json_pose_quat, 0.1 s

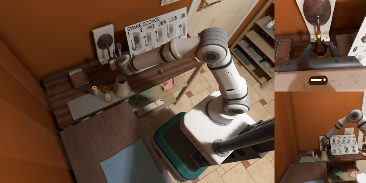R 649 318 134, 74 -13 -66, -16 -99 2, 57. Base. Camera 111 641 962, 32 -33 -89, -60 -79 7
{"arm": {"position": [0.649, 0.318, 0.134], "rotation": [0.042, 0.909, -0.070, 0.408], "gripper": 0.057}, "base": [0.000, 0.000, 0.000]}

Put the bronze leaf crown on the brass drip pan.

{"arm": {"gripper": 0.072}}
